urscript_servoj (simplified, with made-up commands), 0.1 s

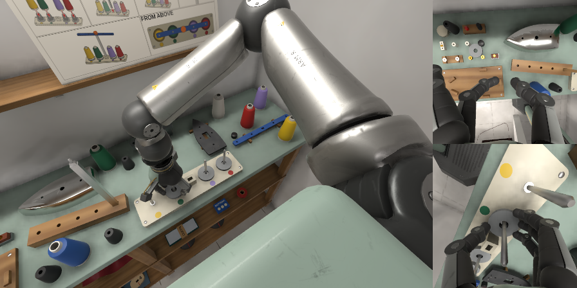R joints 105 19 -117 117 -66 1 149, 425 -73 41, 2 -2 -100, 80 60 1, 49, tips 0 -36 145, 23 22 147, 0 31 146, -23 21 147. L joints 142 69 -131 123 -75 7 -137, 490 360 213, 30 -4 -95, -14 -99 0, 20, tips 0 19 145, 23 -102 129, 0 -18 147, -23 -102 129. Torso joints 688. Base. Camera 119 -39 609, 53 -34 -78, -54 -84 0
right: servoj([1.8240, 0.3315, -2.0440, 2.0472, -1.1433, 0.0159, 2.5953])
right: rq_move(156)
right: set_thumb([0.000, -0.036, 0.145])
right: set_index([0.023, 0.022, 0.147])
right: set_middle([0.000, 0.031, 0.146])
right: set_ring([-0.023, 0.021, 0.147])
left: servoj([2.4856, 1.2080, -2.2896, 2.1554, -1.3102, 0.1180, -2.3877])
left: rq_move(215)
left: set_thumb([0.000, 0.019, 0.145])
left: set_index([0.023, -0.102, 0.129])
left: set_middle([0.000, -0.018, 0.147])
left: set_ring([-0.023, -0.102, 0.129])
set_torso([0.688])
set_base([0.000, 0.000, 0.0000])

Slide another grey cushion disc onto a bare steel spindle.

right: servoj([1.8112, 0.3317, -2.0508, 2.0424, -1.1378, 0.0009, 2.5900])
right: rq_move(185)
right: set_thumb([0.000, -0.025, 0.143])
right: set_index([0.023, 0.016, 0.145])
right: set_middle([0.000, 0.027, 0.145])
right: set_ring([-0.023, 0.015, 0.145])
left: set_middle([0.000, -0.018, 0.146])
left: set_ring([-0.023, -0.102, 0.130])
set_base([0.000, 0.000, 0.0002])
